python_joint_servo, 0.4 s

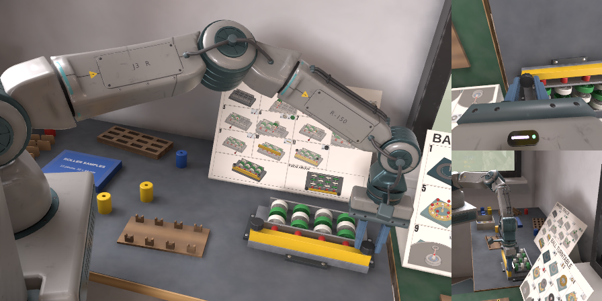R joints 70 77 -48 59 54 64 90, 56 -670 72, 0 0 -100, 43 90 0, 29. Torso joints 599. Base. Camera -526 -219 648, 85 -20 -50, -19 -98 7
arm.servo_j([1.214, 1.347, -0.846, 1.027, 0.949, 1.115, 1.579])
arm.gripper.move(0.029)
torso.move(0.599)
base.move(0.000, 0.000, 0.000)

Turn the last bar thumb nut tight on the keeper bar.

arm.servo_j([1.189, 1.371, -0.915, 1.035, 1.022, 1.144, 2.152])
arm.gripper.move(0.016)
